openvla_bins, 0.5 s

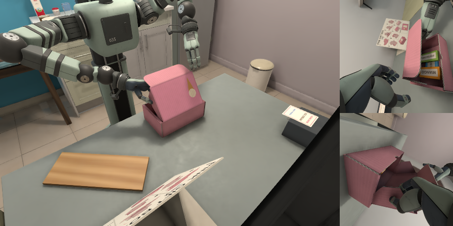R -67 -43 724, 56 78 -30, 81 -44 38, 0, tips 14 37 101, 17 46 104, 4 47 105, -11 50 101. L 90 -199 772, 24 80 55, 5 -57 82, 47, tips 13 -10 104, 18 -69 105, 3 -69 105, -11 -70 102. Base. Camera 1379, -3 -76 -65

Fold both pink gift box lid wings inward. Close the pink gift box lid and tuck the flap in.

128 128 128 128 128 128 0 128 128 128 128 128 128 128 128 128 128 128 128 93 146 95 172 34 104 175 128 129 128 128 127 128 128 127 128 128 127 128 128 128 128
